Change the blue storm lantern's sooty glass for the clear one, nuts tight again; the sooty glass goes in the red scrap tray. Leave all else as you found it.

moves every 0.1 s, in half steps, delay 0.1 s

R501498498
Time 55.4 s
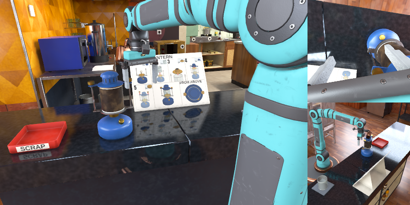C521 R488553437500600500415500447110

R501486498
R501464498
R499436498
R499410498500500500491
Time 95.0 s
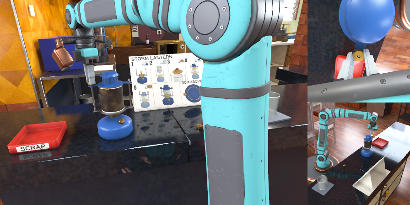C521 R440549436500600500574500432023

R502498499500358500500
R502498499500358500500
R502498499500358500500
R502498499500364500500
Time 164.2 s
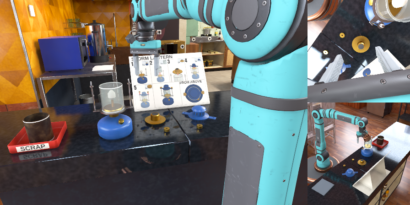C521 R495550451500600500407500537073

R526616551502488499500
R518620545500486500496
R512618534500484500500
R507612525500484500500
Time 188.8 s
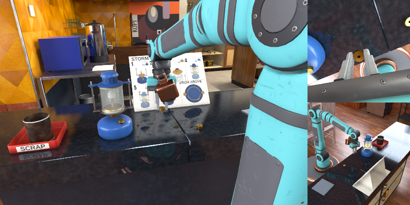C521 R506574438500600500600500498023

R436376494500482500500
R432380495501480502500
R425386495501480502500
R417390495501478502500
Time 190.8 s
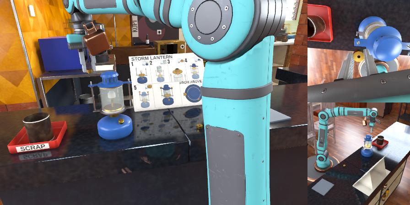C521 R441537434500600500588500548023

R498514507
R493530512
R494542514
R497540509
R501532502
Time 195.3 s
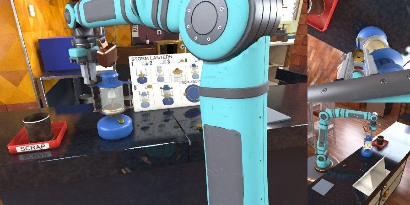C521 R440549437500600500561500580023

hold
hold
R502498499500502500511
hold
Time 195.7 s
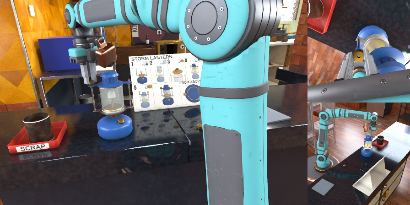C521 R440549437500600500562500579034

hold
hold
R501498498500492500500
R501498498500456500500
R501498498500414500500
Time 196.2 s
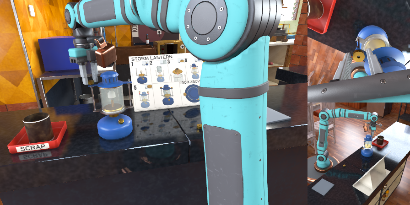C521 R440549437500600500560500580034

R502498499500382500500
R502498499500368500500
R502498499500366500500
R503496497500366500500
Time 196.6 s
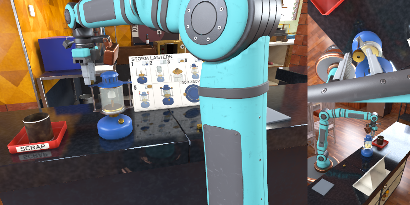C521 R440549437500600500499500600034

R503496497500366500500
R503496497500366500500
R502498499501366502500
R502498499501366502500
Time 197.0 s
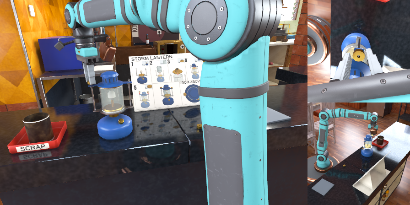C521 R440549436501600500428501570034

R502498499501366502500
R501498498500366500500
R501498498500366500500
R501498498500366500500
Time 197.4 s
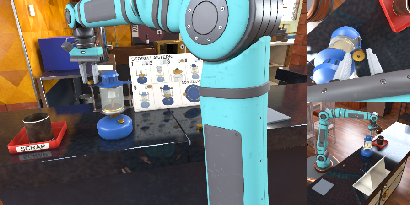C521 R440549436500600500400500498034

R502496499500366500500
R502496499500366500500
R502498499500366500500
R502498499500366500500
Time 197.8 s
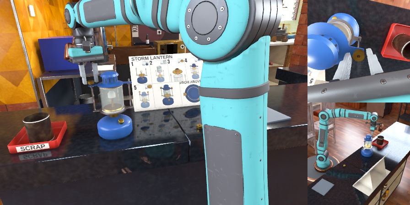C521 R440549437500600500438500422034

R501498498498366501500
R501496498498366501500
R502498499498366501500
R502498499500366500500
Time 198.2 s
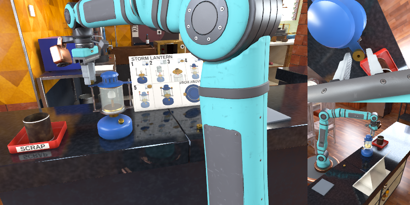C521 R440549436500600500502500400034

R504498499500368500500
R501498498500368500500
R502498499500366500500
R502498499500366500500
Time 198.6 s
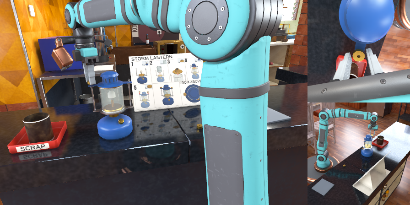C521 R440549436500600500572500430034

R502498499500366500500
R501496498500374500500
R501496498500410500500
R501496498500452500500
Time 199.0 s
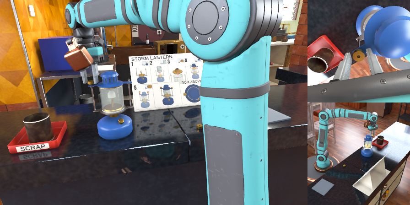C521 R440549436500600500600500505034

hold
R502498499500496500466
hold
hold
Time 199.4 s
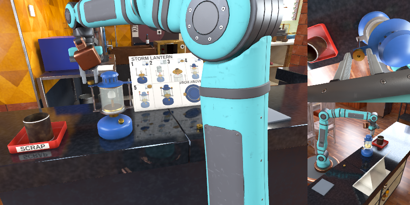C521 R440549436500600500599500513023

hold
R502498499500508500500
R502498499500544500500
R502498499500586500500
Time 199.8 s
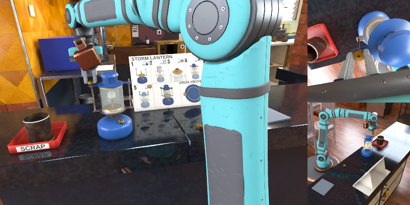C521 R440549436500600500600500506023

R502498499500618500500
R502498499500632500500
R502498499500634500500
R502498499500634500500
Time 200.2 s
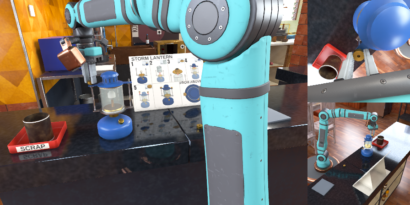C521 R440549436500600500579500439023

R502498499500634500500
R502498499500634500500
R502498499500634500500
R502498499500634500500
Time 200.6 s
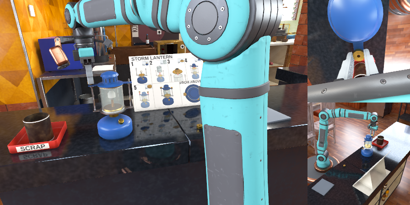C521 R440549436500600500503500400023

R502498499500634500500
R502498499500634500500
R504498499500634500500
R504498499500634500500
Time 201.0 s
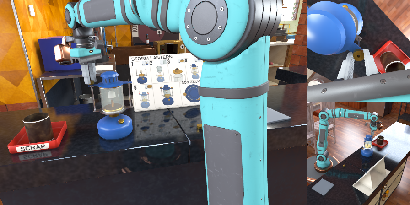C521 R440549436500600500439500421023

R501498498500634500500
R501498498500634500500
R501498498500634500500
R501498498500634500500
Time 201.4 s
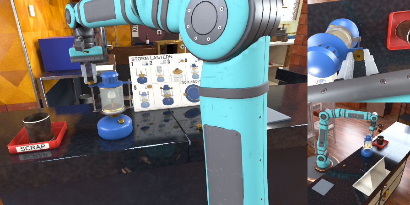C521 R440549437500600500401500487023

R501498498500634500500
R501498498500634500500
R501498498500634500500
R501498498500634500500
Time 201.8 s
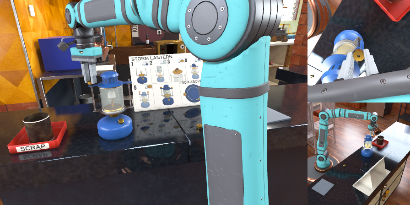C521 R440549436500600500421500561023

R501498498500634500500
R501498498500634500500
R501498498500634500500
R501498498500634500500
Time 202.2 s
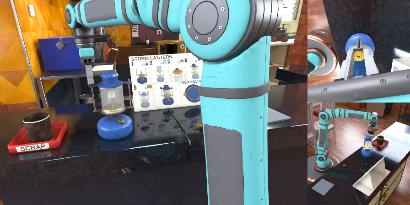C521 R440549436500600500487500599023

R502498499500634500500
R502498499500626500500
R502498499500590500500
R502498499500548500500
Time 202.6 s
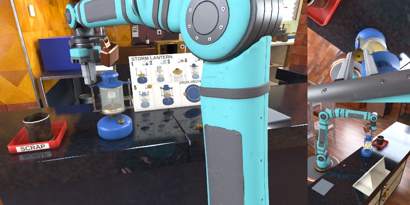C521 R440549436500600500556500583023

hold
hold
hold
R501498498500500500511
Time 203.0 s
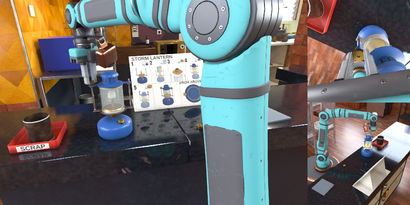C521 R440549436500600500562500579023

hold
hold
R502498499
R502498499500494500500
R502498499500456500500
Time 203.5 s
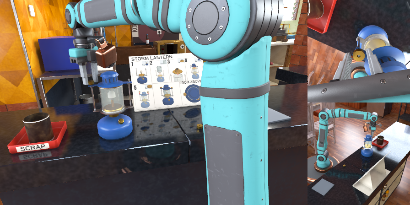C521 R440549436500600500561500579034

R502498499500414500500
R502498499500382500500
R502498499500370500500
R501496498500366500500
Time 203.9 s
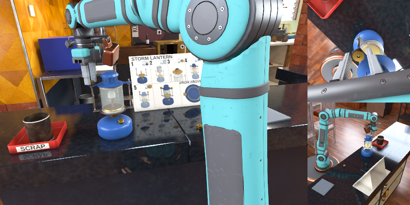C521 R440549437500600500509500600034

R501496498500366500500
R501496498502366499500
R502498499502366499500
R502498499501366502500
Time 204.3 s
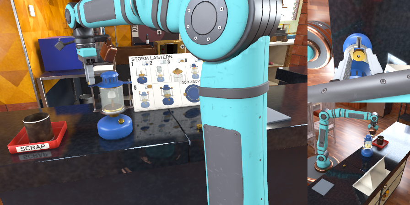C521 R440549436500600500435500576034

R502498499500366500500
R502498499500366500500
R501498498500366500500
R501498498501366502500
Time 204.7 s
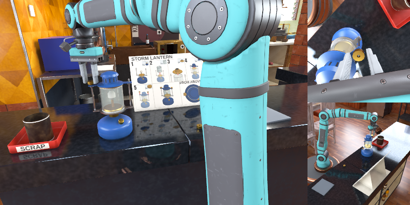C521 R440549437501600500400501508034

R501498498501366502500
R502498499500366500500
R502498499500366500500
R502498499500366500500
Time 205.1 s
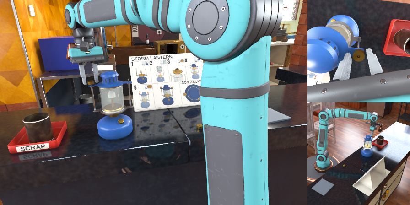C521 R440549436500600500424500435034

R502496499498366501500
R501496498500366500500
R502498499500366500500
R501498498500366500500
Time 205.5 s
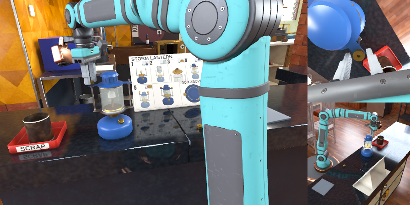C521 R440549436500600500502500400034

R502498499500366500500
R502498499500368500500
R502498499500368500500
R502498499500366500500
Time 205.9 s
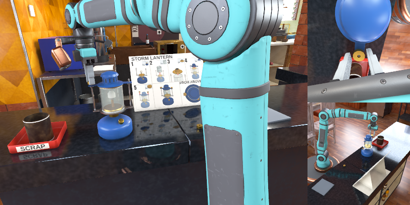C521 R440549437500600500564501423034

R501496498499366498500
R501496498499366498500
R501498498499374498500
R502498499500410500500
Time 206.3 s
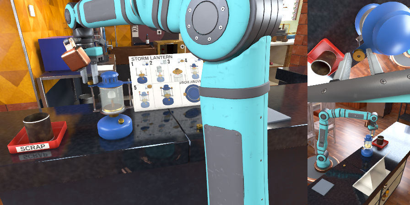C521 R440549436500600500600500491034

R502498499500452500500
hold
R501498498500496500466
R502498499500500500500
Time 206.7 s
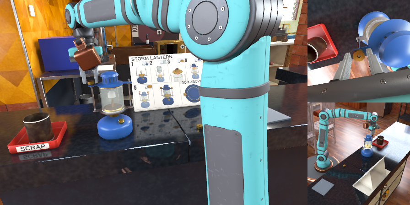C521 R440549436500600500599500512023

hold
hold
R502498499500508500500
R502498499500544500500
R501498498500586500500
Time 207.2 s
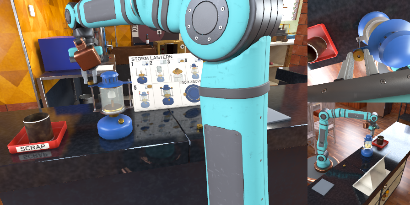C521 R440549436500600500600500510023

R501498498500618500500
R501498498500630500500
R502498499500632500500
R502498499500634500500
